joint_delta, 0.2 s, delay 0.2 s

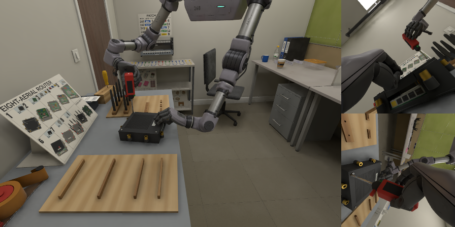R joints -6 41 105 104 -78 -154, 413 -255 1078, 65 60 -46, -71 70 -7, 36, tips 12 13 124, 22 64 125, 5 64 125, -12 64 122, -31 62 109. L joints 19 -7 22 125 -75 -151, 438 -82 930, 53 -76 -38, -22 31 -93, 0, tips 16 -51 114, 21 -58 127, 5 -50 125, -11 -51 122, -29 -52 109. Torso joints 676. Base. Camera 1012 408 1366, -72 -51 -47, -57 82 -3

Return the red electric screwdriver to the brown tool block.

R498506505506502507485t507541489i498482493m500489496r500495499l501498499 L480500535496504513500t497514506i500502499m500500499r499499500l500500500 T499
